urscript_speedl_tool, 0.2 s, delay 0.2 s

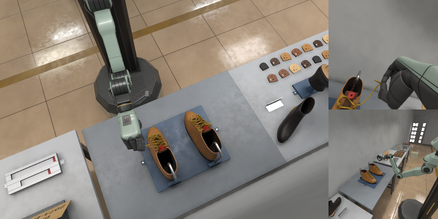R -105 973 245, 26 82 -50, 6 -53 -85, 0, tips 22 48 129, 25 64 131, 8 53 80, -13 50 71. Camera 1236, -2 92 39, 100 2 0

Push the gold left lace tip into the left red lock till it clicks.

speedl(in_tool([0.025, -0.023, -0.010, -0.32, -0.61, -0.14]), a=5)
rq_move(255)
set_thumb([0.000, 0.000, 0.000])
set_index([0.000, 0.000, 0.000])
set_middle([0.000, 0.000, 0.000])
set_ring([0.000, 0.000, 0.000])
